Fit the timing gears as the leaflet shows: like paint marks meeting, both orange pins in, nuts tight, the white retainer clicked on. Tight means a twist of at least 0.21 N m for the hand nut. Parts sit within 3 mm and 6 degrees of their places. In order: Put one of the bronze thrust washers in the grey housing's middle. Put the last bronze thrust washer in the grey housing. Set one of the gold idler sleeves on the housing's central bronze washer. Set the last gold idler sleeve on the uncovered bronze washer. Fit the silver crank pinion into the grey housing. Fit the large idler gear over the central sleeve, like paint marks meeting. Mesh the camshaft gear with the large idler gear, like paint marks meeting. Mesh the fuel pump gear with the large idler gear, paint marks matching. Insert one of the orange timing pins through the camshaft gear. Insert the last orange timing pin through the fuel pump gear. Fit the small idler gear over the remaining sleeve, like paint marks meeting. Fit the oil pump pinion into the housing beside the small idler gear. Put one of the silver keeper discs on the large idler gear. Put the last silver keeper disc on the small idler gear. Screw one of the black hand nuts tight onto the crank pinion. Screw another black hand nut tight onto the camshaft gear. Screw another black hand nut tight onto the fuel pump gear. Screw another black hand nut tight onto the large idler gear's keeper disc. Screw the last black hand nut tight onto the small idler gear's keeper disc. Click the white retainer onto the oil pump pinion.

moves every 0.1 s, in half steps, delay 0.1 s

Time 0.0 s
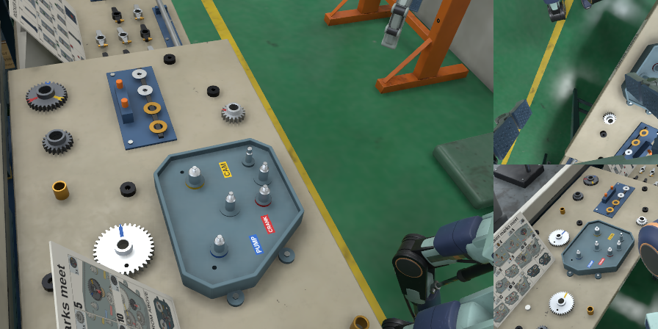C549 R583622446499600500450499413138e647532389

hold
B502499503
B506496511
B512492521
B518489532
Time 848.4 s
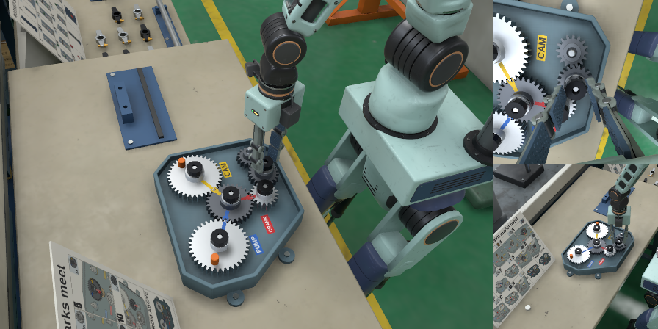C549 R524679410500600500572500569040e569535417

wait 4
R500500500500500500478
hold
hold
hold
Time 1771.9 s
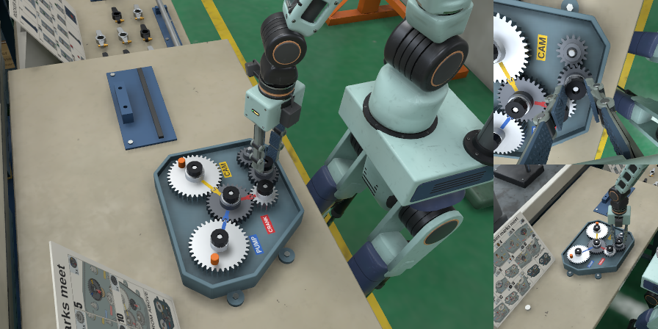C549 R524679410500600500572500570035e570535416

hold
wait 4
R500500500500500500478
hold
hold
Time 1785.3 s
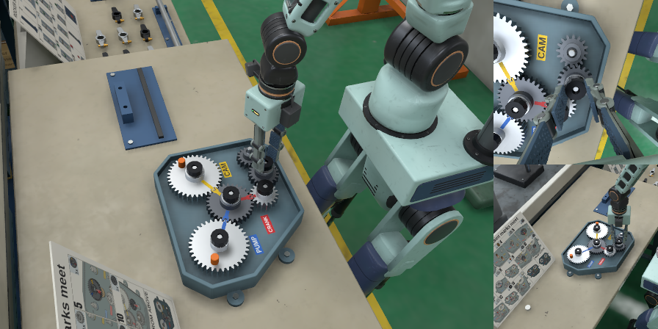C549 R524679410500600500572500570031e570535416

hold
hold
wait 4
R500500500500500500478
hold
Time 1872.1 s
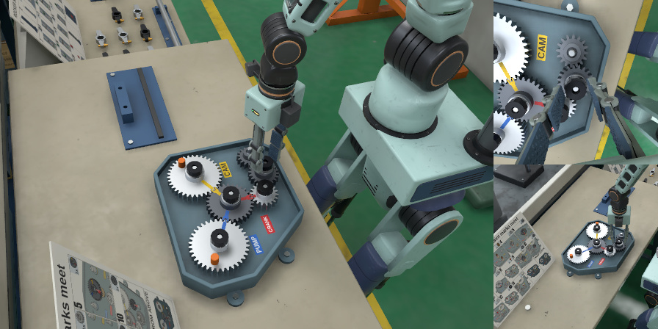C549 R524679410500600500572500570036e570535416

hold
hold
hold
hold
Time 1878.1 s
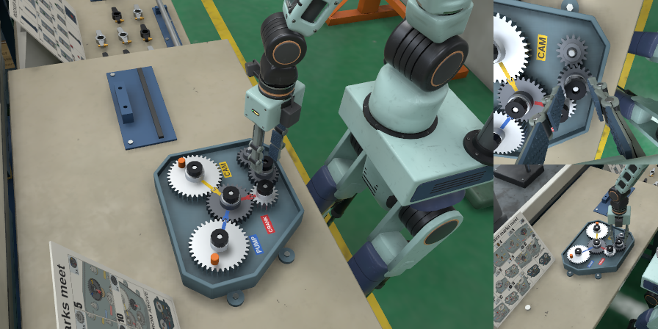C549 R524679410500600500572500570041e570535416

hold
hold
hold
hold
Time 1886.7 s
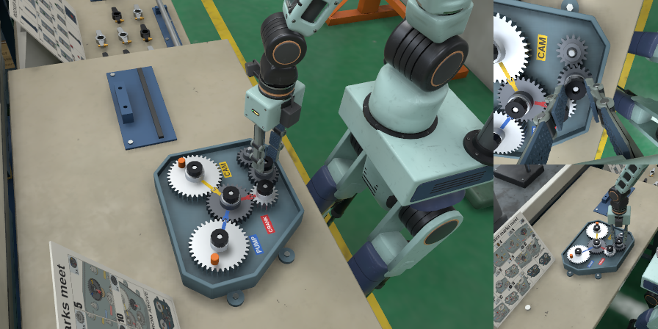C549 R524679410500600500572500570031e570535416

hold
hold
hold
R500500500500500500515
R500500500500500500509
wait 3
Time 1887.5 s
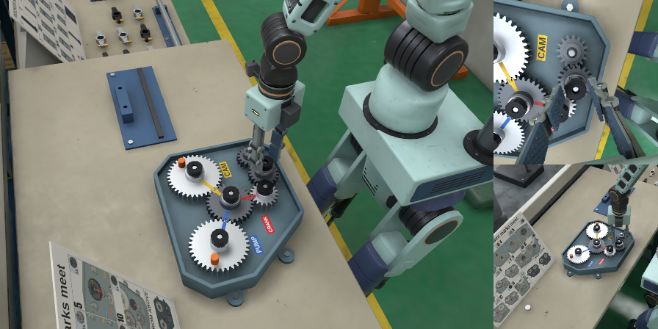C549 R524679410500600500572500570041e570535416

hold
hold
hold
R500500500500500500478
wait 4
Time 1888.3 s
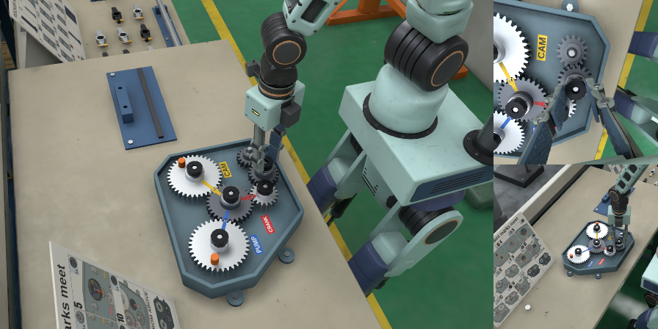C549 R524679410500600500572500570032e570535416

hold
hold
hold
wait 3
R500500500500500500515
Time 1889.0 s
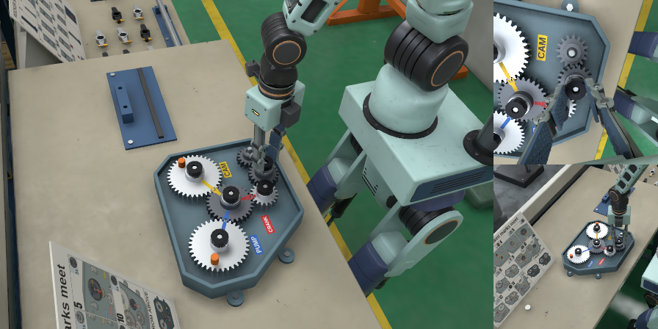C549 R524679410500600500572500570031e570535416

R500500500500500500509
hold
hold
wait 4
R500500500500500500478
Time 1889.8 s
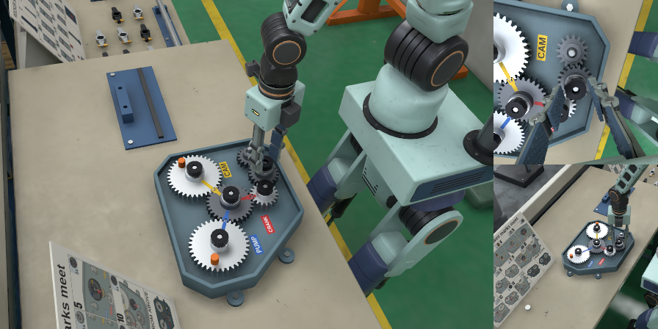C549 R524679410500600500572500570041e570535416

hold
hold
hold
hold
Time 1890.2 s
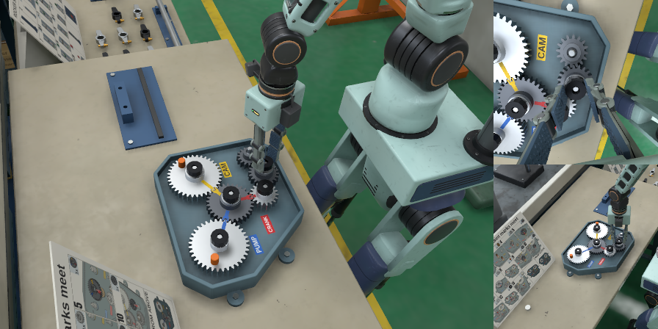C549 R524679410500600500572500570032e570535416

hold
hold
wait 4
R500500500500500500514
R500500500500500500509
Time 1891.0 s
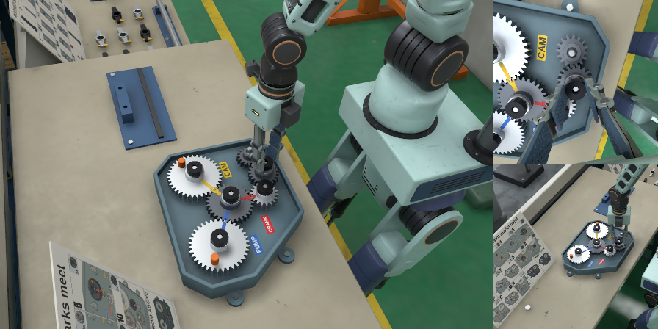C549 R524679410500600500572500570031e570535416

hold
hold
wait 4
R500500500500500500478
hold
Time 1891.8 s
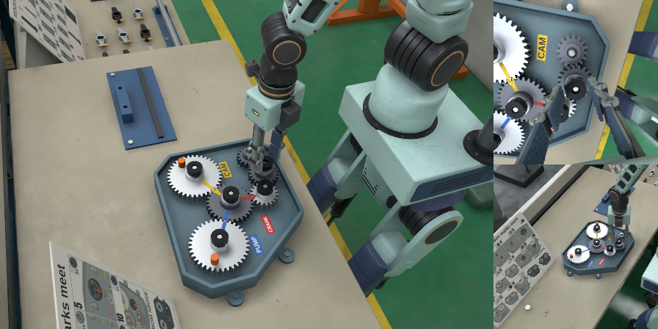C549 R524679410500600500572500570040e570535416

hold
hold
hold
hold
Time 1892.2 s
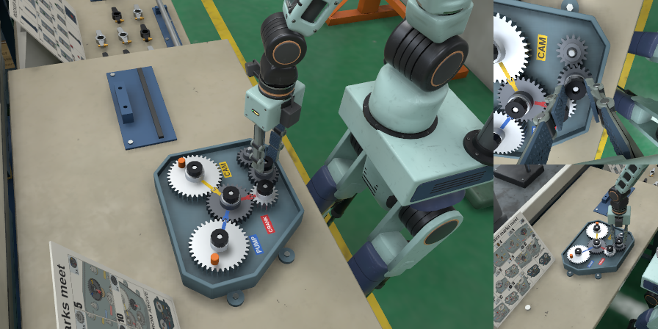C549 R524679410500600500572500570032e570535416

hold
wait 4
R500500500500500500515
R500500500500500500509
hold
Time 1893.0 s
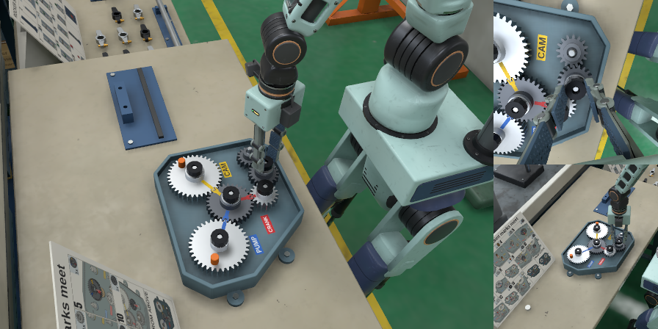C549 R524679410500600500572500570034e570535416

hold
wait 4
R500500500500500500478
hold
hold
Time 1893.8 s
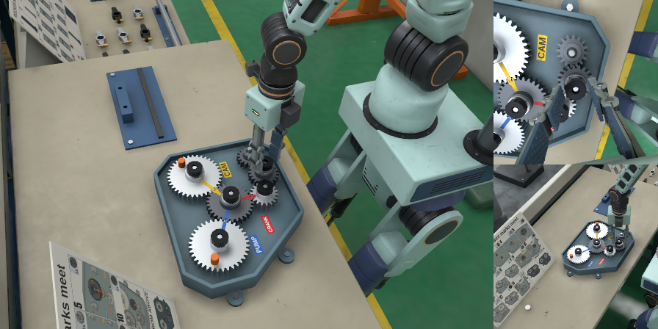C549 R524679410500600500572500570038e570535416

hold
hold
hold
hold
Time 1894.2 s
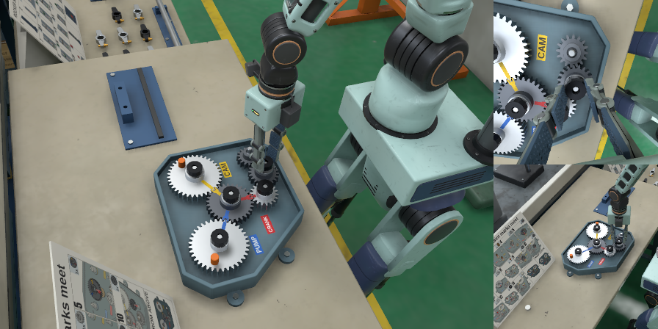C549 R524679410500600500572500570031e570535416

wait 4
R500500500500500500515
R500500500500500500509
hold
hold
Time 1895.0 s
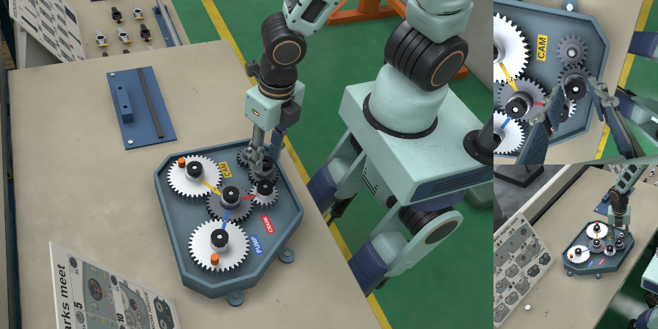C549 R524679410500600500572500570040e570535416

hold
hold
hold
hold
R500500500500500500478
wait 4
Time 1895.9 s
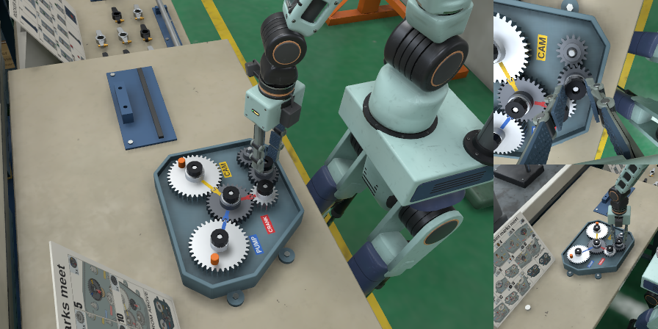C549 R524679410500600500572500570032e570535416

hold
hold
hold
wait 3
R500500500500500500515
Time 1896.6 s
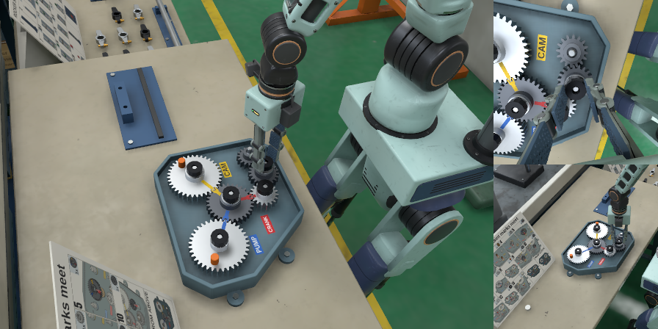C549 R524679410500600500572500570031e570535416

R500500500500500500509
hold
hold
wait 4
R500500500500500500478
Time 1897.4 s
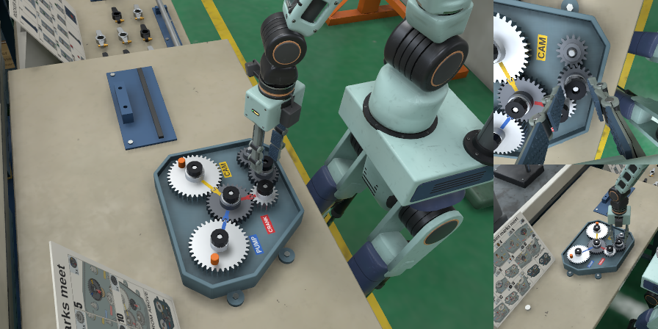C549 R524679410500600500572500570040e570535416

hold
hold
hold
hold
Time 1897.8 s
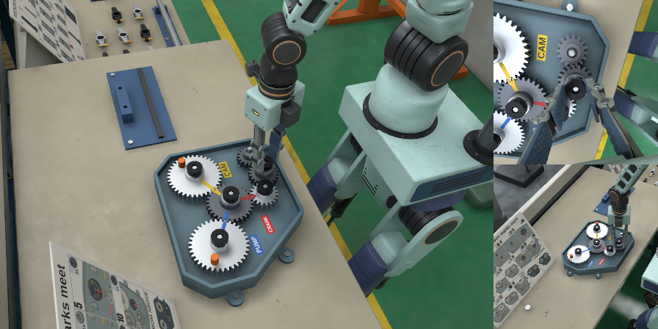C549 R524679410500600500572500570032e570535416

hold
hold
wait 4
R500500500500500500514
R500500500500500500509
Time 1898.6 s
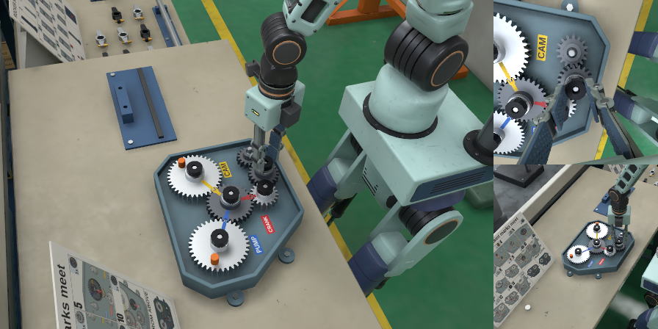C549 R524679410500600500572500570031e570535416

hold
hold
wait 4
R500500500500500500478
hold
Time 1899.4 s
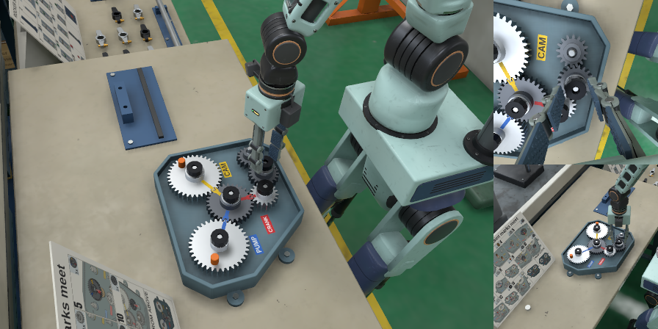C549 R524679410500600500572500570041e570535416

hold
hold
hold
hold
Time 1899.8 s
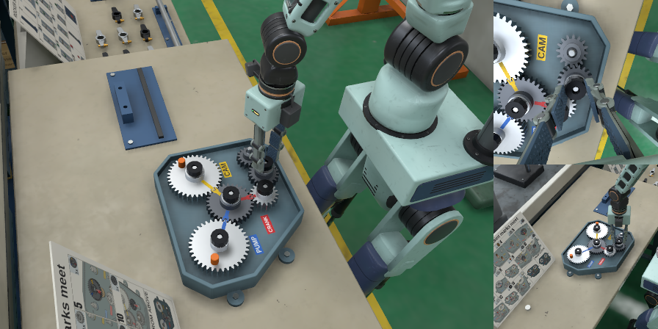C549 R524679410500600500572500570032e570535416

hold
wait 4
R500500500500500500515
R500500500500500500509
hold
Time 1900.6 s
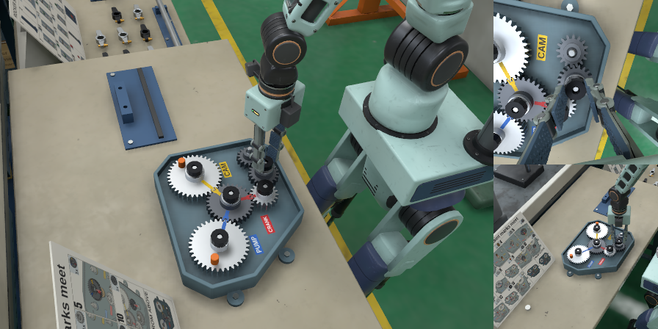C549 R524679410500600500572500570033e570535416

hold
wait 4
R500500500500500500478
hold
hold
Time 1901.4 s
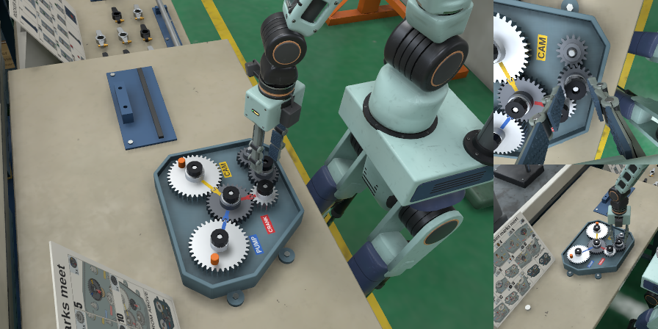C549 R524679410500600500572500570038e570535416

hold
hold
hold
hold
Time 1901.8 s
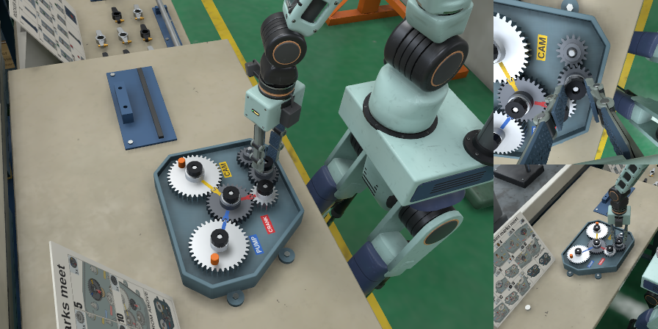C549 R524679410500600500572500570031e570535416

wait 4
R500500500500500500515
R500500500500500500509
hold
hold
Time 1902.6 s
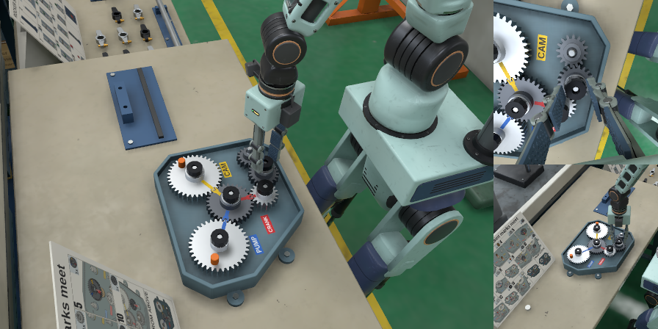C549 R524679410500600500572500570041e570535416

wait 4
R500500500500500500478
hold
hold
hold
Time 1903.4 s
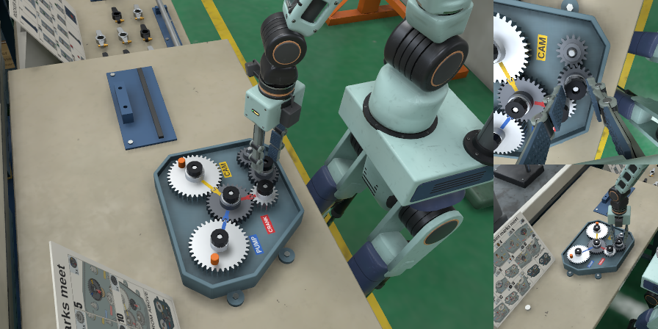C549 R524679410500600500572500570033e570535416

hold
hold
hold
hold
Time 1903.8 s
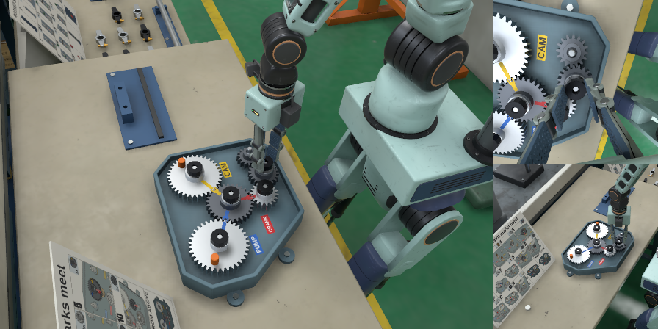C549 R524679410500600500572500570031e570535416

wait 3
R500500500500500500515
R500500500500500500509
hold
hold
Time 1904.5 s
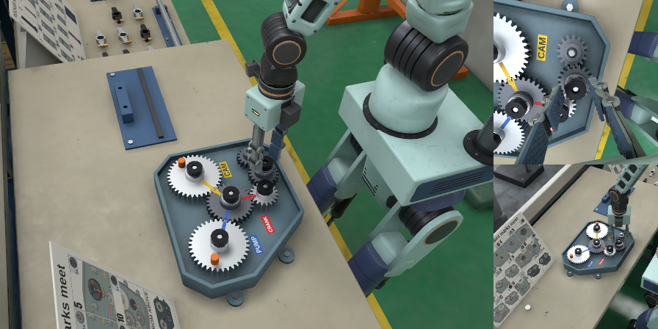C549 R524679410500600500572500570040e570535416

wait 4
R500500500500500500478
hold
hold
hold
